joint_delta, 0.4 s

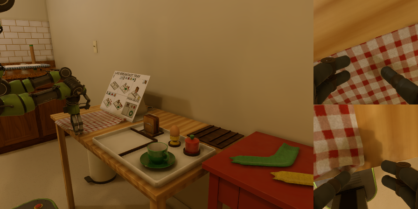R joints -9 -19 117 30 -89 107, 342 -145 787, -1 -15 -99, -11 -98 15, 42, tips 0 -30 146, 12 29 146, -12 29 146. L joints -6 -4 108 16 -67 155, 492 148 819, 0 0 -100, 87 -49 1, 42, tips 0 30 146, 12 -29 147, -12 -29 147. Torso joints 633. Base. Camera -33 -1179 1201, 64 72 -27, 74 -67 -2

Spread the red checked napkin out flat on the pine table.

R503502487502511490501t500500500i500500500m500500500 L500500500500500500499t500500500i500500500m500500500 B500500500
